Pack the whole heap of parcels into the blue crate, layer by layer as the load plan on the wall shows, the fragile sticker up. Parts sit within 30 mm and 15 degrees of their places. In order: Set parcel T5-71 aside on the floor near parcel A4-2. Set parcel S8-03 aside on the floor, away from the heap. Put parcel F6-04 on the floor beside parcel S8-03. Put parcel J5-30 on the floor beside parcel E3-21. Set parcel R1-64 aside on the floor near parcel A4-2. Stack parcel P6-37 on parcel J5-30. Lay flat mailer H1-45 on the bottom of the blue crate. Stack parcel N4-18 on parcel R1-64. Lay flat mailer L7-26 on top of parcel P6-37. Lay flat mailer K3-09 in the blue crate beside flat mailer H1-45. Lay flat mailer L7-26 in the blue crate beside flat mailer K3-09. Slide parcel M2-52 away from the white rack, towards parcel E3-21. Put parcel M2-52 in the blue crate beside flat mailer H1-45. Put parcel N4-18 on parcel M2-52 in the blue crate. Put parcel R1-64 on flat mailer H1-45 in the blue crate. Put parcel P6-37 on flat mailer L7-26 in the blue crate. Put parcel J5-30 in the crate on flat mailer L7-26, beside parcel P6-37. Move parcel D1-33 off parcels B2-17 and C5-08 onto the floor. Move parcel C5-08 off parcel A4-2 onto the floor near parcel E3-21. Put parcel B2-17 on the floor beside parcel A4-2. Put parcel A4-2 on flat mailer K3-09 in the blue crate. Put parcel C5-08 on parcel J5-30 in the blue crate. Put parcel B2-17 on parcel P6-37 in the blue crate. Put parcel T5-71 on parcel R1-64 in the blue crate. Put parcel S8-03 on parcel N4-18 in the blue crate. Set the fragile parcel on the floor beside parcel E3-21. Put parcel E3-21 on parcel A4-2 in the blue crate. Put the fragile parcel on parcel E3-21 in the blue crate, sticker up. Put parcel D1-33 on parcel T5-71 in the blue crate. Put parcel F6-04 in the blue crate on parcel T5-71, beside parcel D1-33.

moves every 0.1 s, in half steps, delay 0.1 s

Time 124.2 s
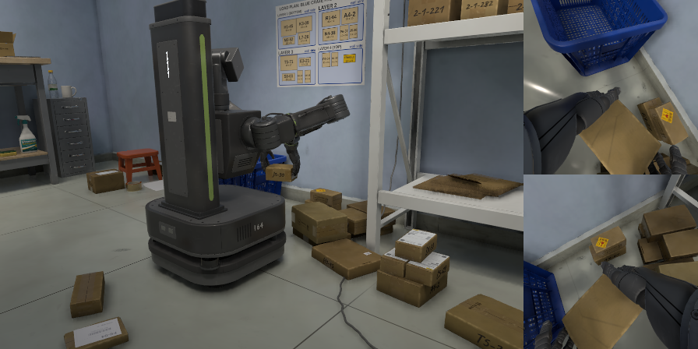C513 R527591707446562557575567499023t558573573i526605594m505612600r483606596l462589582e569522621 L517591712578561490545433441023t558427573i526395594m505387600r483394596l463411583e435511725

R494600538504552505500 L525602551499552496500e477614525
R494600540504552505500l501494504 L525600551498552494500r500504502e484598516
R493600542506552504500 L527600550498552494500e501588510
R493602542505552503500i499489505 L529602547498552494500r500504502e513582506
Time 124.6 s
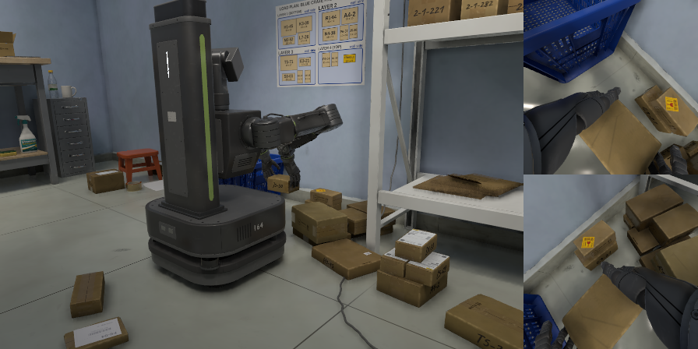C513 R528607713463562570571567479023t558573573i526605595m505612600r483606596l462589583e564531631 L520607719573562469528433431023t558427573i526395594m504388600r483394596l463411583e431528730

R496600544505552503500 L529600547498552494500l501506503e523580501
R496600546505552503500 L530602545498552494500i499510506m500502501e535578497
R496598546505552503500 L532598544498552494500
R496590546505548503500l502494503e430604536 L530592540499548496500
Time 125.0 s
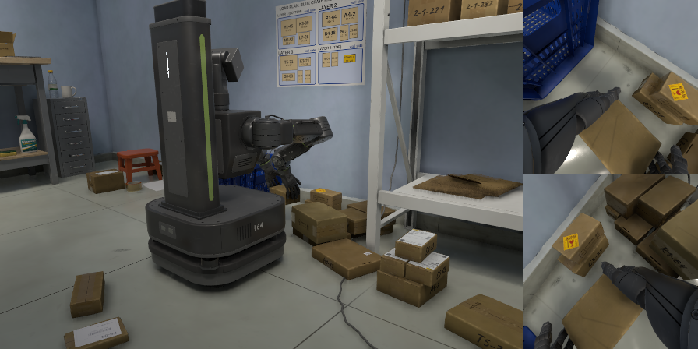C513 R529623719483562577563567460022t558573573i526604595m505611600r483605596l462589583e557543639 L523623727562561450508433426023t558427573i526394594m504388600r483394596l462411583e433540730

R497582541505544503500i499491505r501496502e434608522 L529584537497542497500
R497570535505532503500m500499501e444602508 L522572522497532497500
R498562524504522501500i499491505e452590501 L516564509497522497500
R497554516e462578494 L512554498i499510505r501504502l502505503
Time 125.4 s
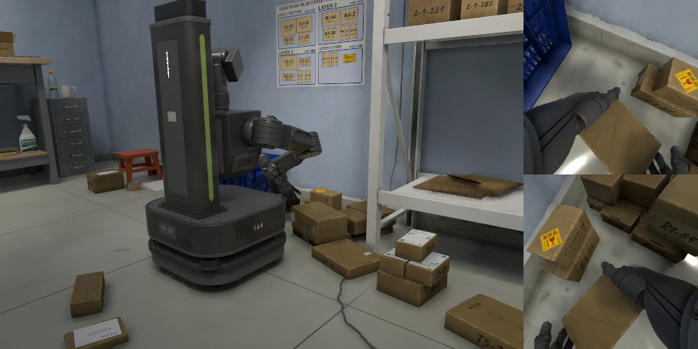C513 R530635724500562579553567448022t558573573i526605595m505612600r483605596l463589583e547558644 L526635734550561438491433426022t558427573i526395595m504388600r483395596l462412583e440551729

R497548511506506500500e469568489 L508550493
R497542509i499491504r501497502l501495503e473556488 L507544489
R496536508e476544491 L504538488m501502502
R496524508e483530493 L504526488i499510504r500503502
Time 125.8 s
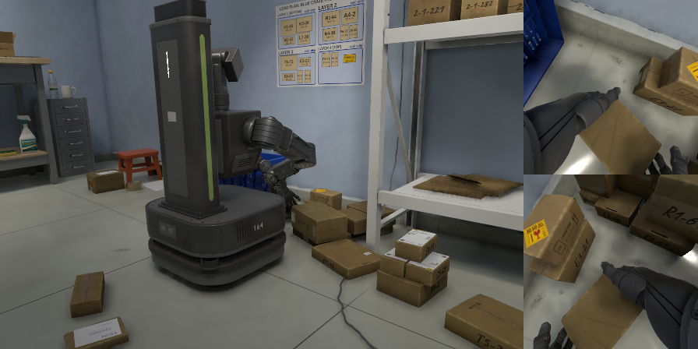C513 R530643725503561579551567446022t558573573i526604595m505612600r483605596l462589583e543569642 L527643735548561437488433426022t558427573i526395595m505388600r483395596l463412583e442558726

Ll501504503
L504506488m500502501
hold
R496498508m500499501 Li498508504r500503502
